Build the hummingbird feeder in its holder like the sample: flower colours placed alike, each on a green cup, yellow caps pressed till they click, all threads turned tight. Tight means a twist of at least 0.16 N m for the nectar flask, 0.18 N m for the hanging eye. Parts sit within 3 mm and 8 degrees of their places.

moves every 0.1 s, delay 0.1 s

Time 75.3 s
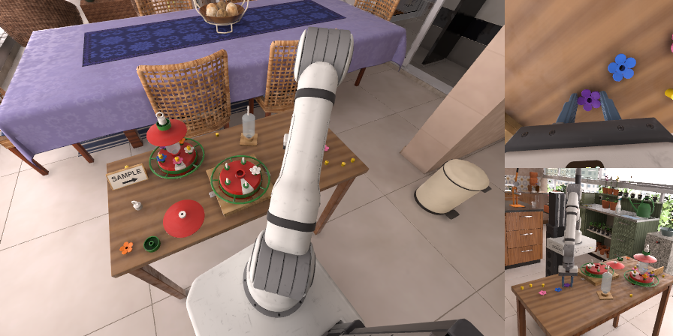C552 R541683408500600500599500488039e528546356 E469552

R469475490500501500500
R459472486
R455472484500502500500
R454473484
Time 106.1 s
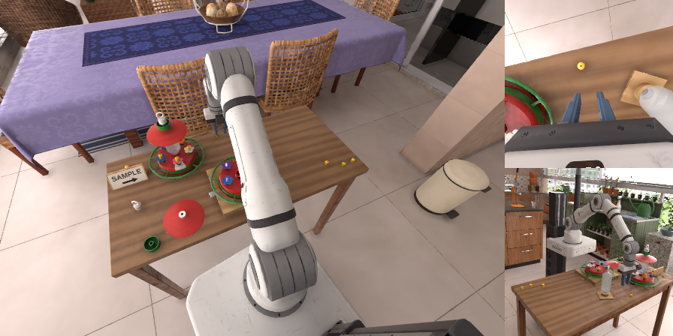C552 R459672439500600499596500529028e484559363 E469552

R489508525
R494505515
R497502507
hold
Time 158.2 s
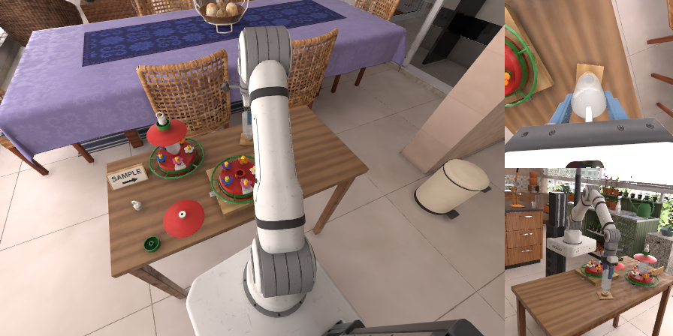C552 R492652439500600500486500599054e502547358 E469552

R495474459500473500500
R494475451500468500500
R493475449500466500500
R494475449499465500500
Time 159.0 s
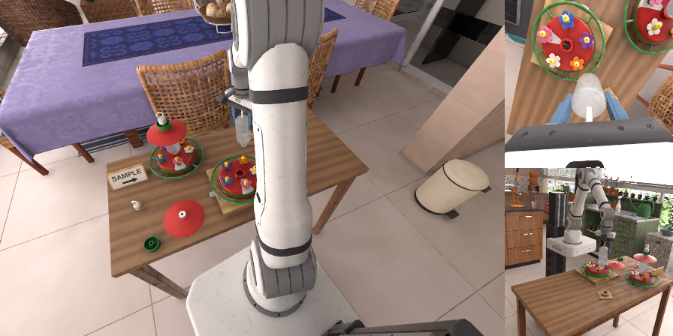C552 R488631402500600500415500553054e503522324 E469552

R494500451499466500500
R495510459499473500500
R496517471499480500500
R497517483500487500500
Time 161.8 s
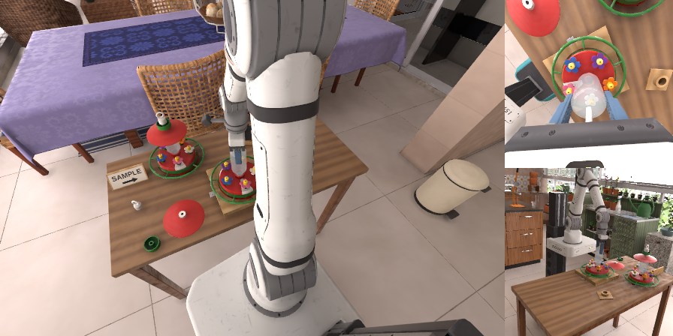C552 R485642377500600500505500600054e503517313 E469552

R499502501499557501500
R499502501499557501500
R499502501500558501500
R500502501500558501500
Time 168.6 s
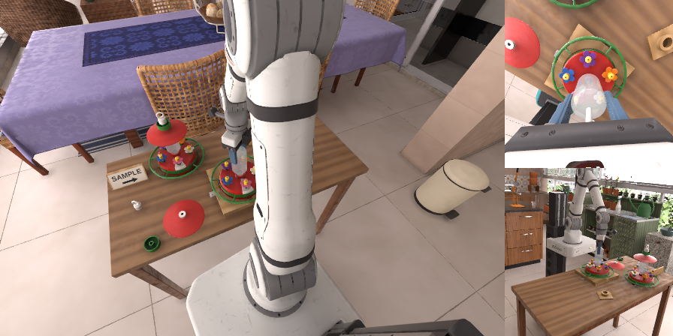C552 R485642377500600500552500585055e503518313 E469552

R500501500500561501500
R500501500499561501500
R500501500499561501500
R500501500500561501500
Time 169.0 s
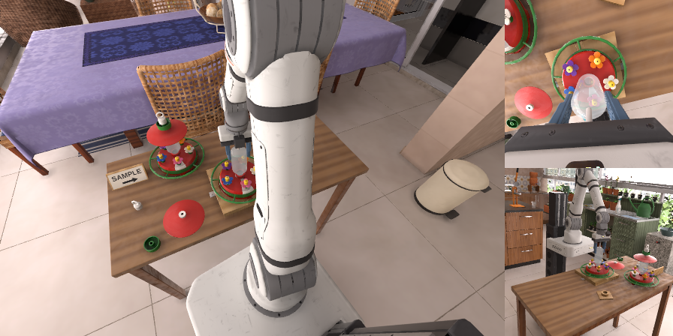C552 R485642377500600500599500512055e503517313 E469552

R500501500500561501500
R500501500499561501500
R500501501500561501500
R500501500500561501500
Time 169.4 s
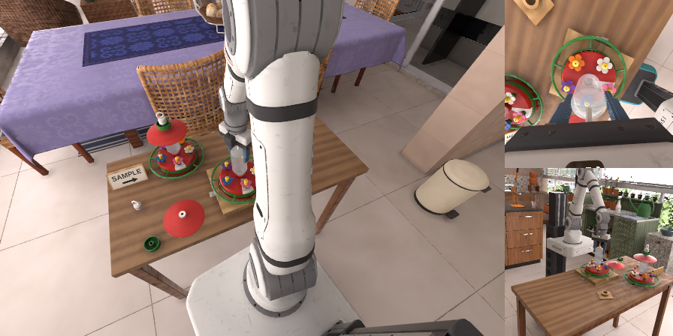C552 R485642377501600500572499431055e502518313 E469552

R500501500500561501500
R500501501500561501500
R500501501500561501500
R500501501501561501500
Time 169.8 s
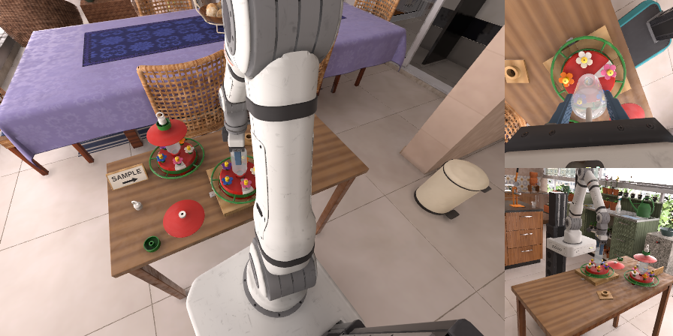C552 R485643377501600499491499400055e502518314 E469552

R500501500501559501500
R500501500500549501500
R500501500500535500500
R500501500500519500500
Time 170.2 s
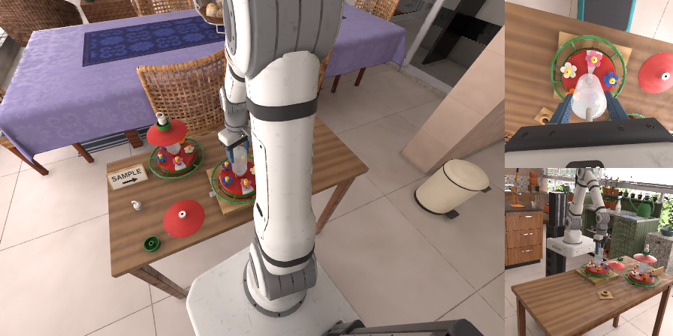C552 R485643377500600499417500444055e502518314 E469552

hold
hold
hold
R500500500500499500513
R500500500500497500500
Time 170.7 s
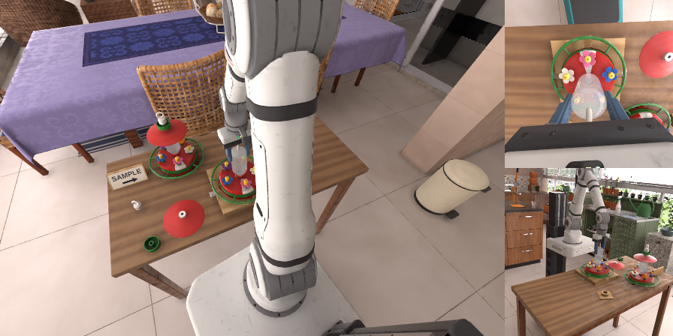C552 R485643377500600500411500454055e502518314 E469552

R500500500500487500500
R500500500500475500500
R500499500500459500500
R500499500501446500500
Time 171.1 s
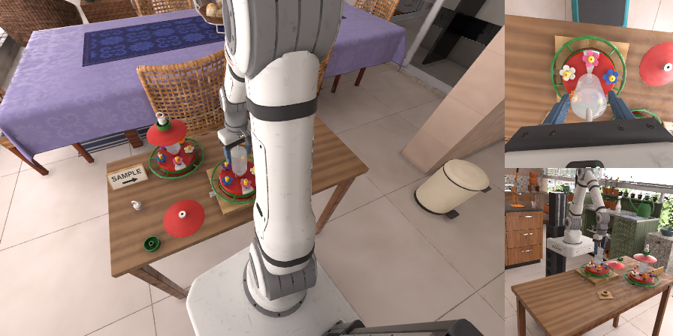C552 R485643377500600500422500438068e502518314 E469552

R500500500501440500500
R500500500500439500500
R500500500500439500500
R501500500500439500500
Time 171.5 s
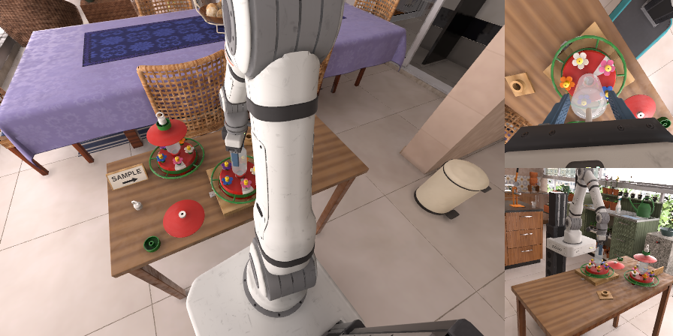C552 R485643377500600500493500400068e503518314 E469552

R501500500500439500500
R500500500500439500500
R500500500501439500500
R500500500501439500500
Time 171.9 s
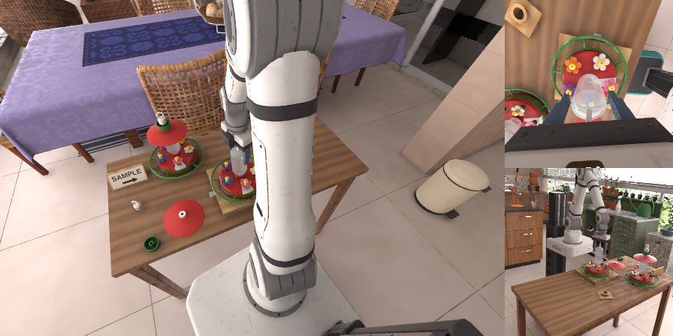C552 R485643377500600499574500432068e503518314 E469552

R500500500501439499500
R500500500500439499500
R500499500500439499500
R500499500500440500500
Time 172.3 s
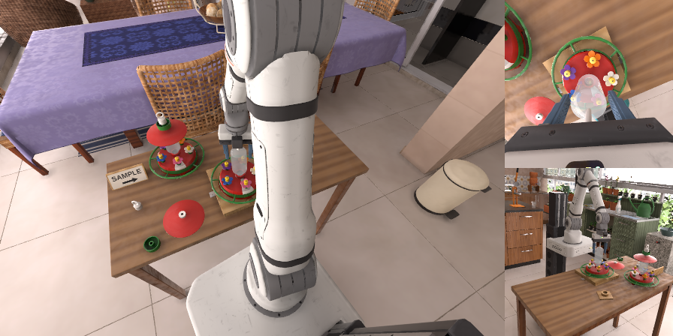C552 R485643377500600500599500515068e503518314 E469552

R500500500500440500500
R500500500500439500500
R500500500501439500500
R500500500501441500500
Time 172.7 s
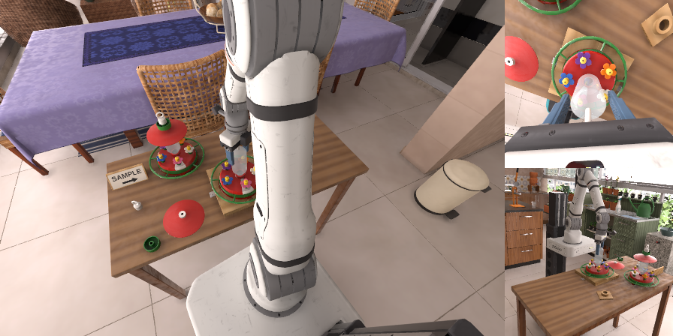C552 R485643377500600499551500586068e503518314 E469552

R500500500501451500500
R500500500500465500497
R500500500500481499500
hold
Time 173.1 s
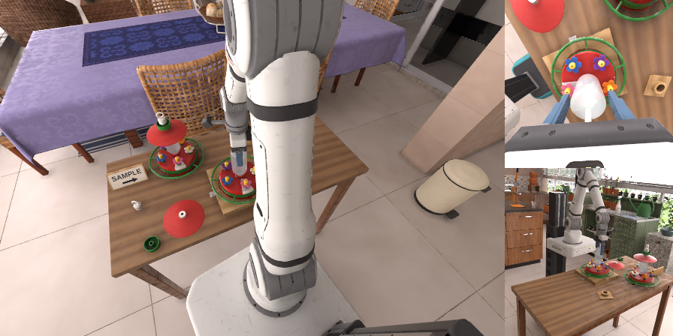C552 R485643377500600500482500598068e503518314 E469552

R500500500500499500497
hold
R501500499500501500497
hold
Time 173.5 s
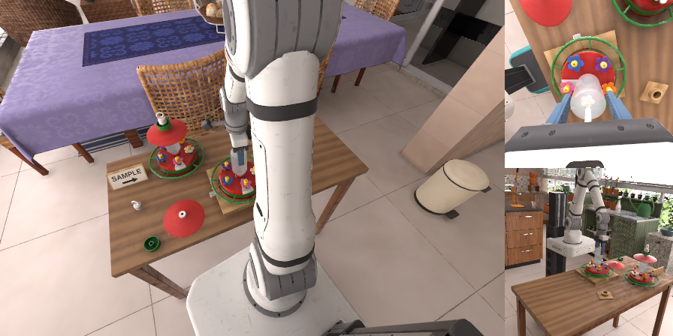C552 R485643377500600500476500597062e502518314 E469552

R500499500500500500497
hold
R500500500500500500497
hold
R500500500500500500497
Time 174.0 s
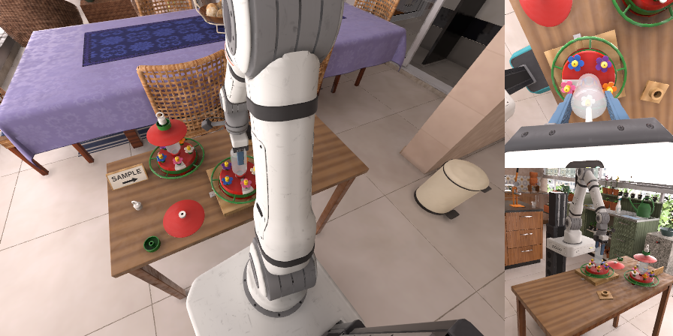C552 R485643377500600500476500597055e503518314 E469552

R500500500500502500500
R500500500500512500500
R500500500500526500497
R500500500500542500500
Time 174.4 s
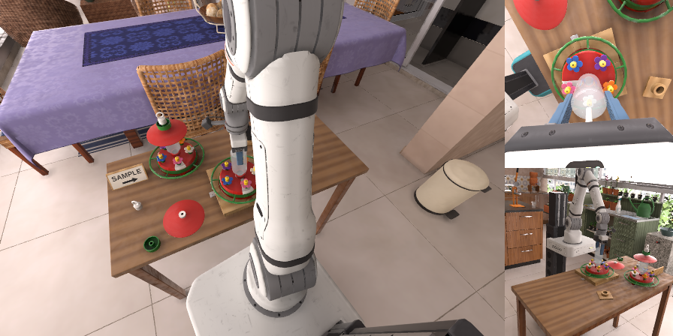C552 R485643377500600500488500599055e503518314 E469552

R500500500500554501500
R500500501500559501500
R500500501500561500500
R500500501499561500500
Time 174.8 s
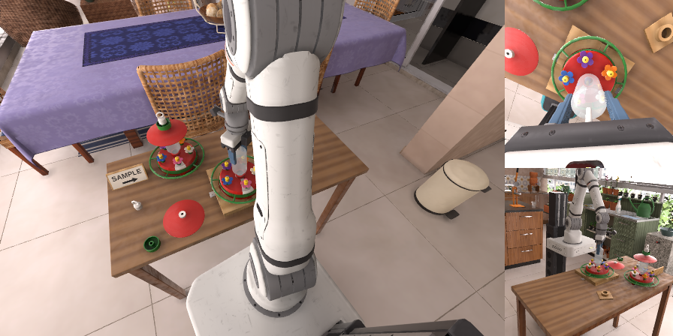C552 R485643377500600500561500579055e503518314 E469552

R500500501500561501500
R500501500500561501500
R500501500500561501500
R500501500500561501500
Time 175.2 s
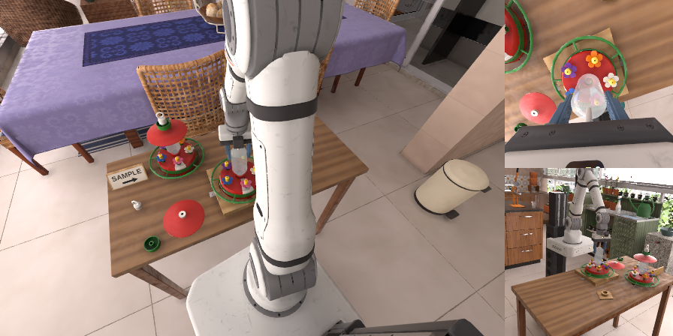C552 R485643377501600500600499501055e503518314 E469552

R500501500500561501500
R500501501500561501500
R500501501500561501500
R500501501500561501500
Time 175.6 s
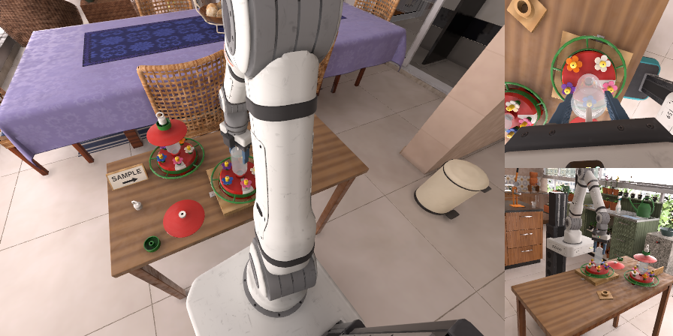C552 R485643377501600500555499416055e502518314 E469552

R500501500500561501500
R500501500501561501500
R500501500501561501500
R500501501500561501500
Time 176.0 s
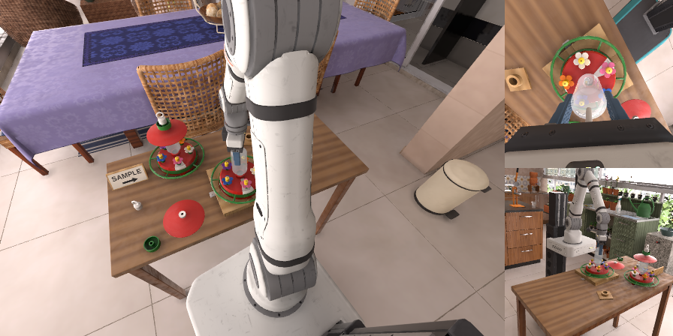C552 R485643377501600499480500402055e502518314 E469552

R500501501500559501500
R500501500501549501500
R500501500501535501500
R500501500500519500500
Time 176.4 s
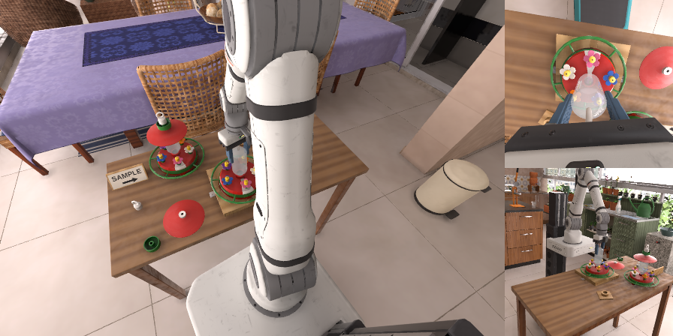C552 R485643377500600500417500444055e502518314 E469552

R500501500500507500500
hold
hold
R500500500500499500513
R500500500500497500500
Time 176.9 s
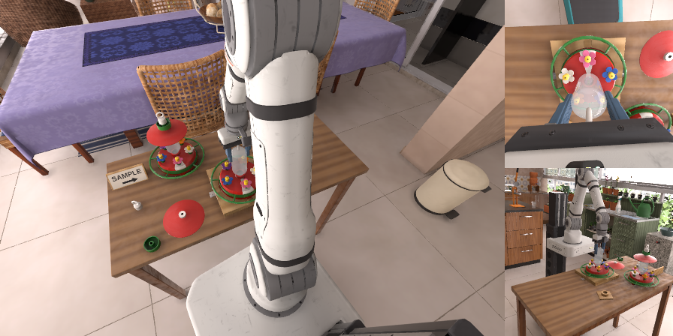C552 R485643377500600500411500454055e502518314 E469552

R500500500500487500500
R500500500500474500500
R500499500501458500500
R500499500501446500500
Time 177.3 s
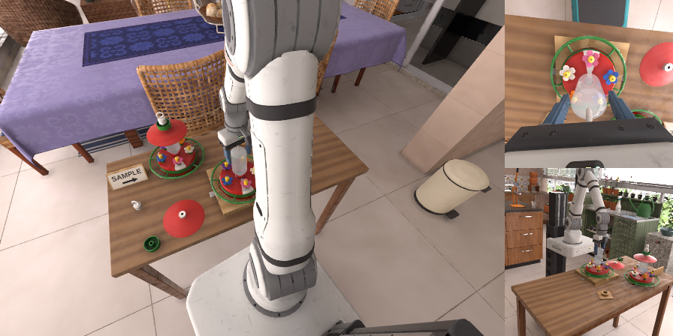C552 R485643377500600499422500438068e502518314 E469552

R500500500500441500500
R500500500500440500500
R500500500500439500500
R501500500500439500500
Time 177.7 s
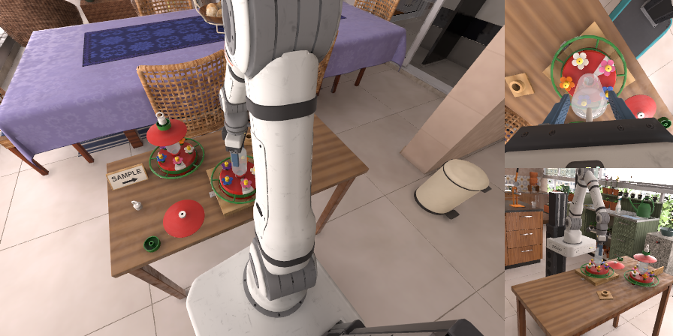C552 R485643377500600500493500400068e502518314 E469552

R500500500500439500500
R500500500500439500500
R500499500501439500500
R500500500501439500500
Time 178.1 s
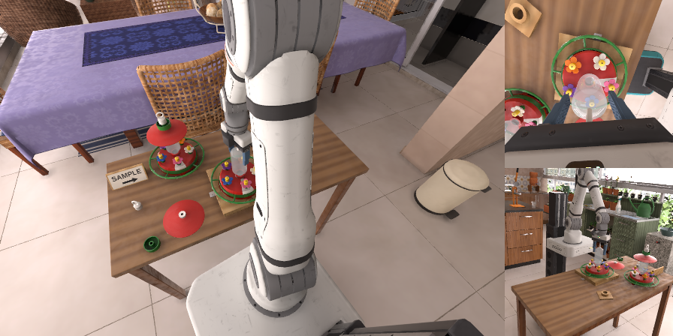C552 R485643377500600500573500432068e502518314 E469552

R500500500500439499500
R500500500500439499500
R500500500500439500500
R501500500500439500500
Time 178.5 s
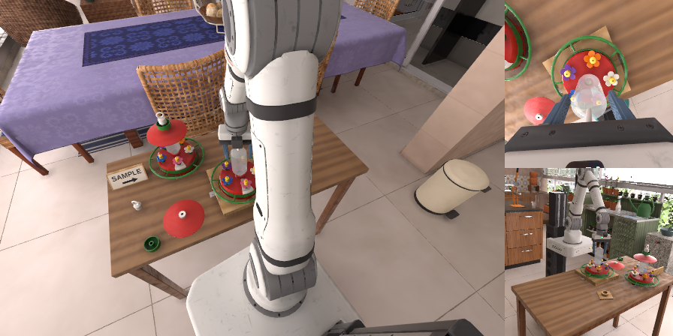C552 R485643377500600500599500515068e502518314 E469552

R500500500501439500500
R500500500501440500500
R500499499500440500500
R500500500500441499500
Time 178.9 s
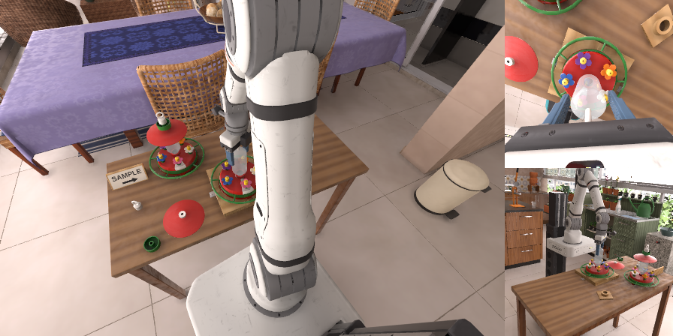C552 R485643377500600500541500591068e503518314 E469552

R500500500501451500500
R500500500501465500497
R501499500500481500500
R500500500
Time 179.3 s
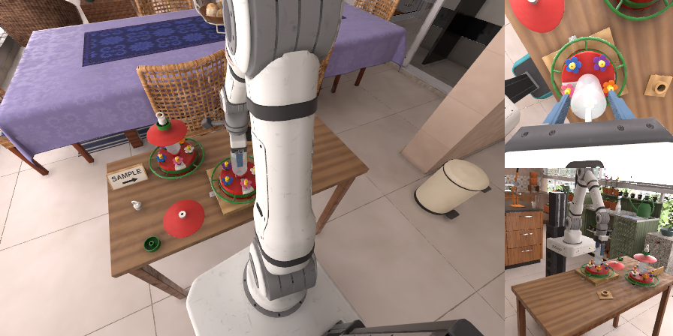C552 R485643377500600500482500598068e503518314 E469552

R500500500500499500497
hold
R500500500500500500497
R500500500
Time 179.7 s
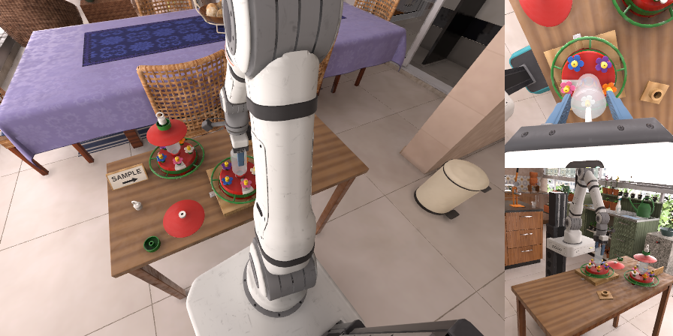C552 R485643377500600500476500597062e503518314 E469552

R500500500500501500497
hold
R500500500500500500497
hold
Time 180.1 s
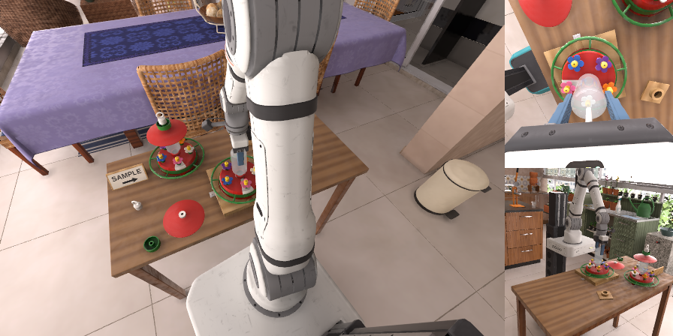C552 R485643377500600500477500597055e502518314 E469552

R500500500500500500497
R500500500500502500500
R500500500500512500500
R500500500500526500497
R500500500500542500500
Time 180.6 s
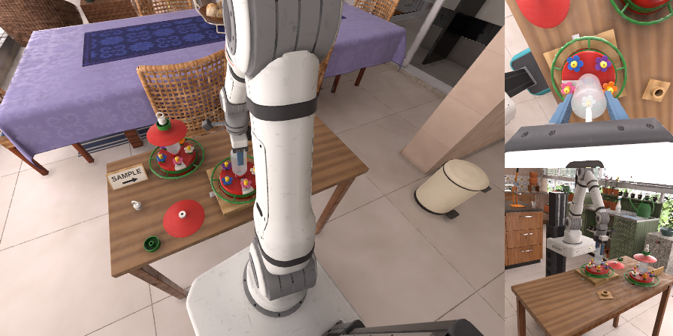C552 R485643377500600500483500599055e503518314 E469552

R500500500500554500500
R500500501499559500500
R500500501499561501500
R500500500500561501500
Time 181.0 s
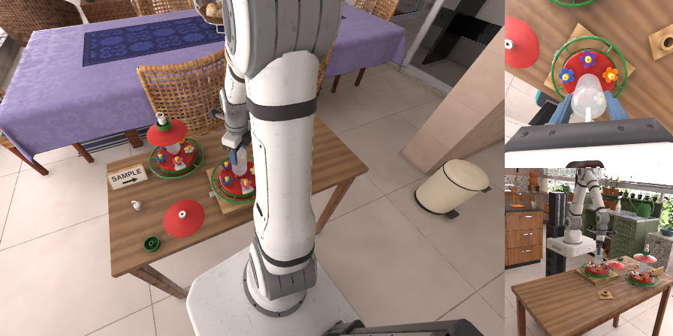C552 R485643377500600500552500585055e502518314 E469552

R499501500500561500500
R500501500499561500500
R500500500500561501500
R500501500500561501500
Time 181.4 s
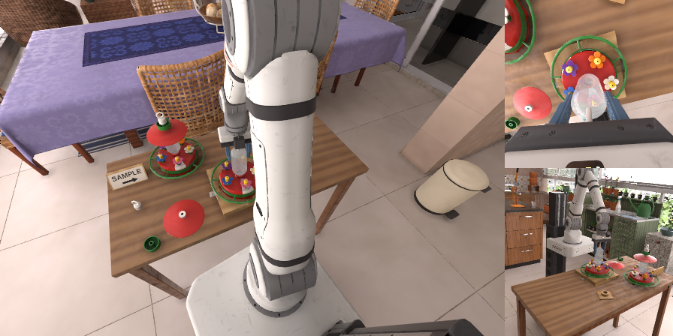C552 R485643377501600500599499512055e502518314 E469552

R500501501500561501500
R500501501500561501500
R500501501500561501500
R500501501500561501500
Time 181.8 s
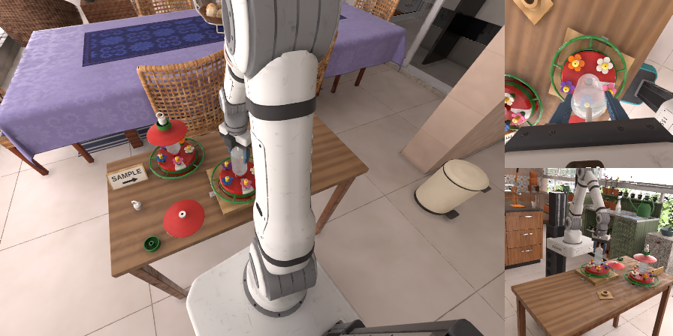C552 R485643377501600500572499430055e502518314 E469552

R500501501500561501500
R500501500501561501500
R500501500501561501500
R500501501501561501500
